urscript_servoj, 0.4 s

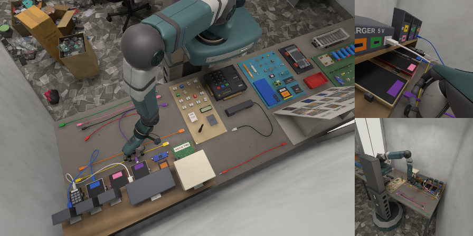R joints 63 71 110 -48 33, 324 -451 832, 40 -6 -91, 2 -100 8, 2, tips 18 34 107, 19 56 109, 7 45 62. Torso joints 801. Base. Camera 520 -355 1690, -33 18 -93, 40 92 3
servoj([1.1008, 1.2309, 1.9226, -0.8295, 0.5777])
rq_move(250)
set_thumb([0.018, 0.034, 0.107])
set_index([0.019, 0.056, 0.109])
set_middle([0.007, 0.045, 0.062])
set_torso([0.801])
set_base([0.000, 0.000, 0.0000])

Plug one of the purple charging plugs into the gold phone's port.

servoj([1.0934, 1.2328, 1.9136, -0.8223, 0.5830])
rq_move(255)
set_thumb([0.019, 0.048, 0.100])
set_index([0.022, 0.041, 0.099])
set_middle([0.007, 0.045, 0.063])
set_base([0.000, 0.000, -0.0001])
